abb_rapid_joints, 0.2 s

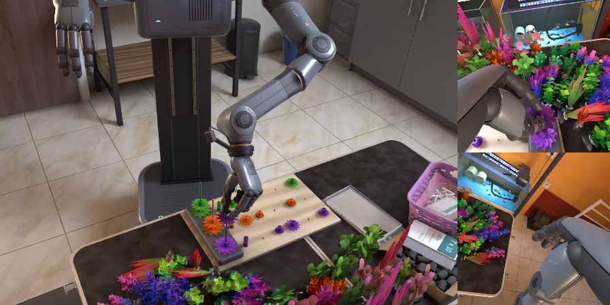R joints 68 98 -44 116 -91 74 -139, 500 -234 514, 0 0 -100, 100 0 0, 96, tips 17 -13 122, 29 106 123, 6 107 125, -18 107 121. L joints 45 40 -70 92 20 -60 121, 639 63 161, 15 -43 -89, -81 -57 13, 0, tips 17 -35 124, 24 -58 125, 6 -44 68, -13 -41 61. Torso joints 593. Camera 1417 -81 929, -79 14 -60, 15 99 3
T_ROB_R: MoveAbsJ [68.3,98.0,-44.1,116.5,-91.5,74.2,-138.9], vmax, fine, tool0;
T_ROB_R: g_MoveTo 96.0;
T_ROB_R: Set_thumb [16.9,-12.7,121.9];
T_ROB_R: Set_index [29.1,106.0,123.5];
T_ROB_R: Set_middle [5.6,107.0,124.6];
T_ROB_R: Set_ring [-18.0,106.8,121.1];
T_ROB_L: MoveAbsJ [45.0,39.6,-70.4,92.1,19.5,-60.5,121.3], vmax, fine, tool0;
T_ROB_L: g_MoveTo 0.0;
T_ROB_L: Set_thumb [16.6,-34.6,123.8];
T_ROB_L: Set_index [24.5,-58.2,125.1];
T_ROB_L: Set_middle [5.6,-43.6,68.3];
T_ROB_L: Set_ring [-13.3,-41.4,60.6];
Set_torso [593.2];

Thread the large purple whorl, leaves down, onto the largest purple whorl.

T_ROB_L: MoveAbsJ [45.0,39.5,-70.4,91.9,19.5,-60.5,121.3], vmax, fine, tool0;
T_ROB_L: Set_thumb [18.7,-39.8,122.5];
T_ROB_L: Set_index [24.4,-52.7,123.3];
T_ROB_L: Set_middle [5.6,-43.6,68.4];
T_ROB_L: Set_ring [-13.3,-41.4,60.7];
